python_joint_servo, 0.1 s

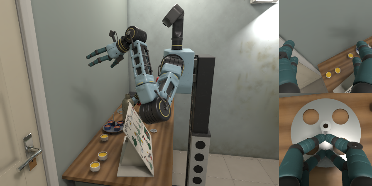R joints 2 27 21 64 42 -49 57, 472 -536 35, 54 -5 -84, -9 -100 0, 0, tips 19 -7 130, 19 6 130, -19 6 131, -19 -6 131. L joints 14 57 43 142 86 -95 98, 395 300 583, 81 -31 -50, -44 -89 -16, 112, tips 19 66 131, 19 -66 131, -19 -66 131, -19 66 131. Torso joints 820. Base. Camera 61 1133 684, 18 -94 -28, -98 -18 -1
right.servo_j([0.039, 0.472, 0.366, 1.116, 0.738, -0.851, 1.001])
right.gripper.move(0.000)
right.move_thumb(0.019, -0.007, 0.130)
right.move_index(0.019, 0.006, 0.130)
right.move_middle(-0.019, 0.006, 0.131)
right.move_ring(-0.019, -0.006, 0.131)
left.servo_j([0.241, 0.988, 0.746, 2.477, 1.507, -1.666, 1.702])
left.gripper.move(0.112)
left.move_thumb(0.019, 0.066, 0.131)
left.move_index(0.019, -0.066, 0.131)
left.move_middle(-0.019, -0.066, 0.131)
left.move_ring(-0.019, 0.066, 0.131)
torso.move(0.820)
base.move(0.000, 0.000, 0.000)

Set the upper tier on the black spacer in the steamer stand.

right.servo_j([0.081, 0.503, 0.335, 1.064, 0.750, -0.902, 0.961])
right.gripper.move(0.027)
right.move_thumb(0.019, -0.022, 0.131)
right.move_index(0.019, 0.023, 0.131)
right.move_middle(-0.019, 0.023, 0.131)
right.move_ring(-0.019, -0.023, 0.131)
